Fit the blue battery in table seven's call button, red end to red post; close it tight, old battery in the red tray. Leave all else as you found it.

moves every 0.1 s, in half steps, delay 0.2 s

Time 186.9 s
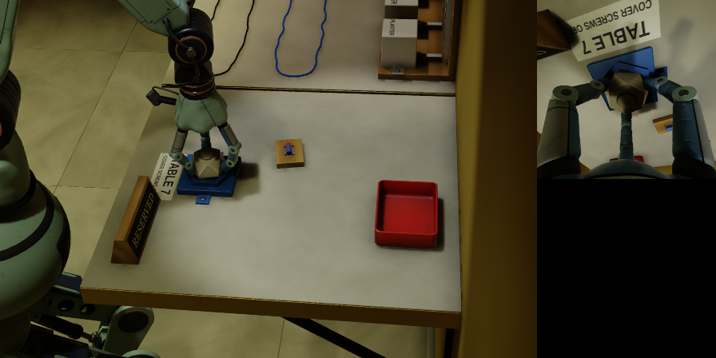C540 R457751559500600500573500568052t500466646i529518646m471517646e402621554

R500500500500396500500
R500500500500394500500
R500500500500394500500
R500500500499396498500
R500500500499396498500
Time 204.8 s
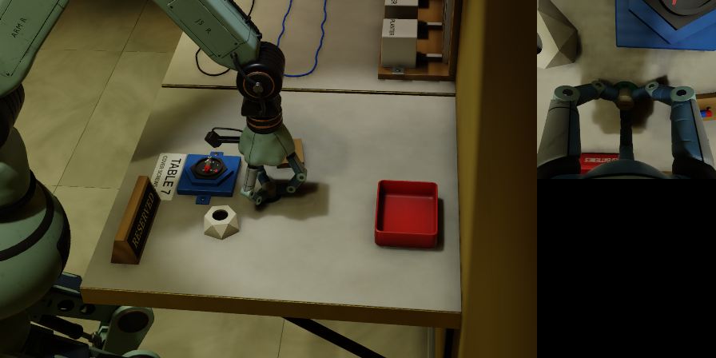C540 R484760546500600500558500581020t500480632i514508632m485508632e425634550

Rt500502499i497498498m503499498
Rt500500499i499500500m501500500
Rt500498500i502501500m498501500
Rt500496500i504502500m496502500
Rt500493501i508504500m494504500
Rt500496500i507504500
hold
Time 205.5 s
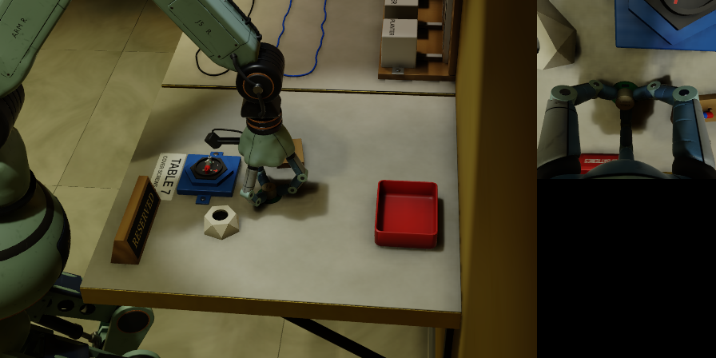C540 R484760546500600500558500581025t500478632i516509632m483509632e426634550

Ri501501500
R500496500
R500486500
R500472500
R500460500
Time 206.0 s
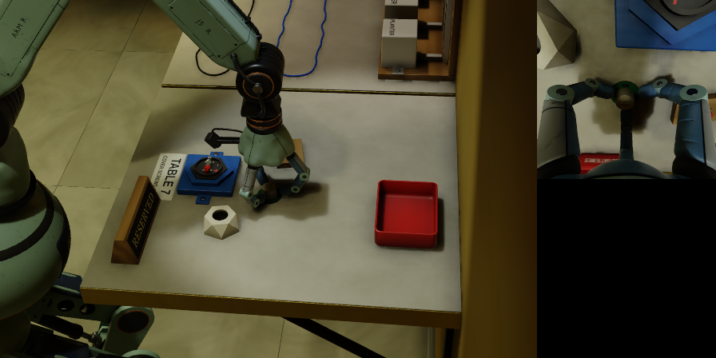C540 R484760546500600500558500581036t500474632i522513632m478513632e425634550

R491452504500510500500
R475448512500528500500
R454458524500552500500
R434476534500578500500
R423490539501592502500
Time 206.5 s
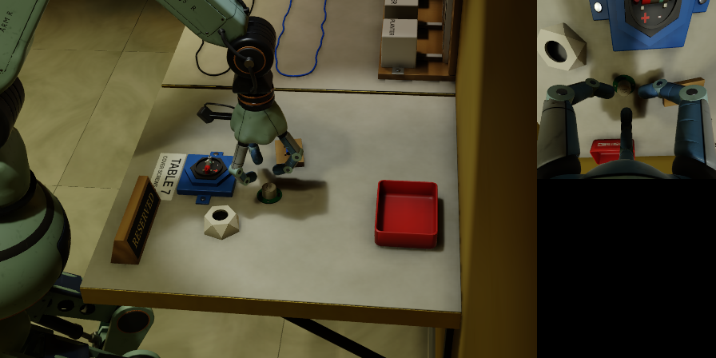C540 R482749548500600500566500575036t500474632i522513632m478513632e417628551

R423498539503592501500
R432500534501582502500
R448500527501562502500
R468500517501538502500
R486500507501516502500
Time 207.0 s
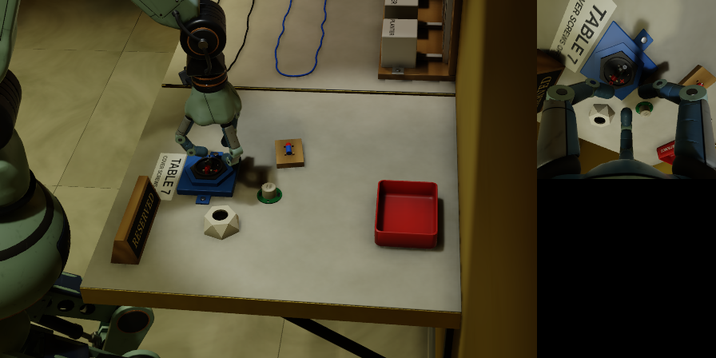C540 R461746558500600500600500502036t500474632i522513632m478513632e402621553

hold
R500500500500500500500
hold
hold
R502510499t500505500i496497500m504498500
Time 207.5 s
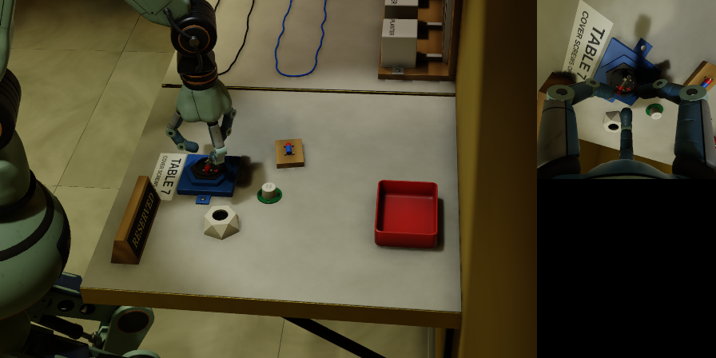C540 R458746559500600500599500490036t500474632i522513632m478513632e399620553

R504520498
R504522498500502500500i496498500m504498500
R502520499t500503500i496498500m504498500
R500520500m503498500
R500522500t500503500
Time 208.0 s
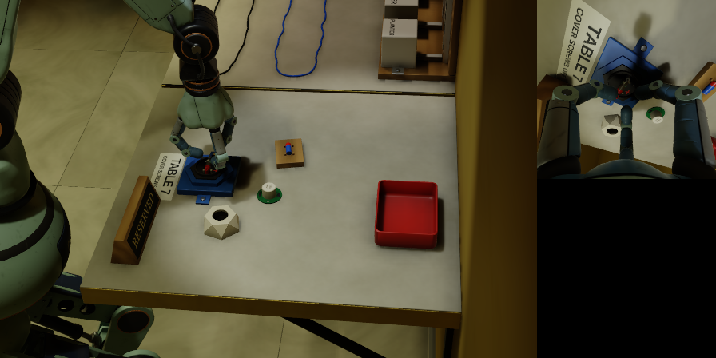C540 R459750559500600500599500489027t500478632i518511632m482511632e402621553

R501518502t500500499i498499499m502499499
R501514502t500502498i495497497m505497497
R500510500t500500501i499499500m501499500
R500506500t500502500i498498499m502499499
R500504500t500499502i502501502m498501502
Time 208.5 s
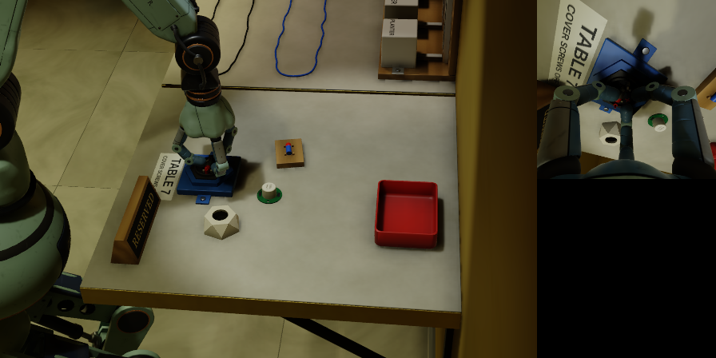C540 R459755559500600500599500489017t500481631i513508631m486508631e406623554

Rt500500501i503502502
Rt500500501m497502502
Ri504502503m496502503
Ri504502503
Rt500506500i498499502m502499502
hold
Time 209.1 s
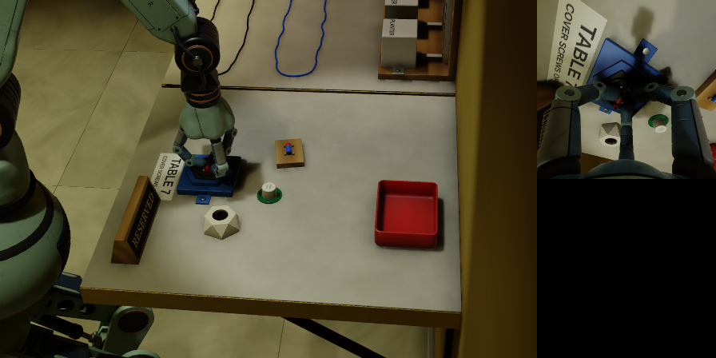C540 R459755559500600500599500489017t500482633i513508631m486508631e407623554

Rt500500499i497498501m503498501
R502504499t500499499i496497501m499500501
Ri496497500m498501500
Ri496497500
Ri496497500m498501501
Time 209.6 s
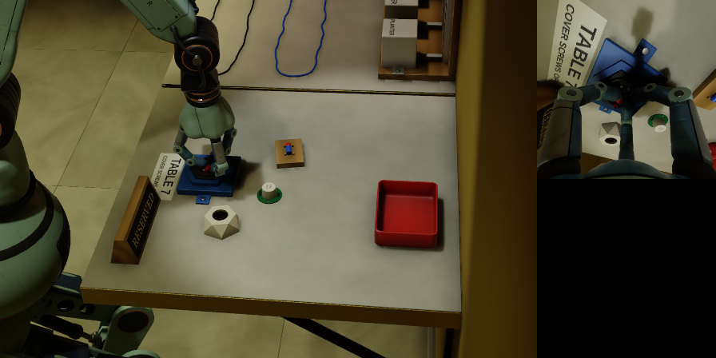C540 R459755559500600500599500489013t500482633i511507632m489507632e406623554

Ri496497500
Rt500501500i499498500
Rt500503499i499499498m501499500
Rt500504498i498498497m503498499
Rt500504498
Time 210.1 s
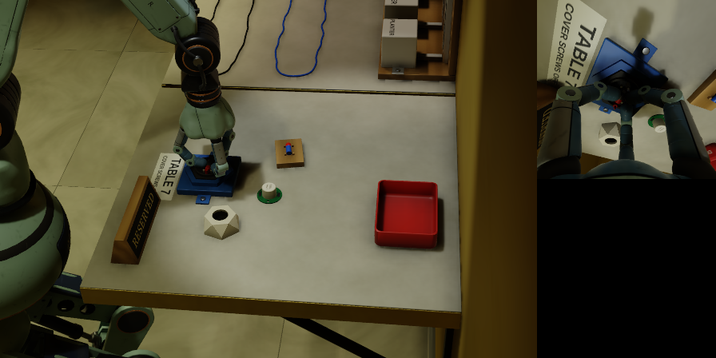C540 R459755559500600500599500489010t500482633i505504633m488507631e407623554

Rt500505498i497497497m503498499
R500500500t500505498i497496497m503498499
R500498500i496496496m503498498
Rt500505497
R500496500t500504498i497496497m501499499
R500494500
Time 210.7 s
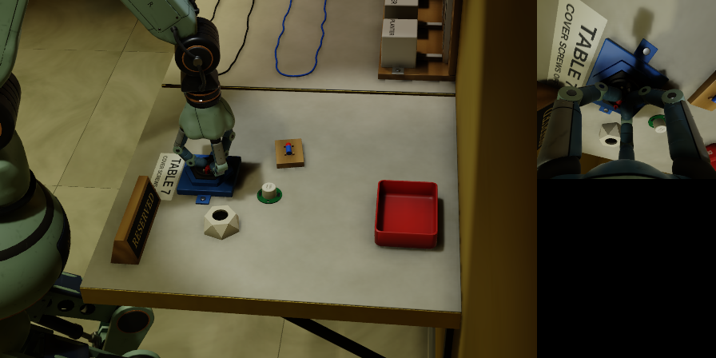C540 R459755559500600500599500489006t500484633i505505632m491505631e407623554

hold
R500498500
hold
hold
R500496500
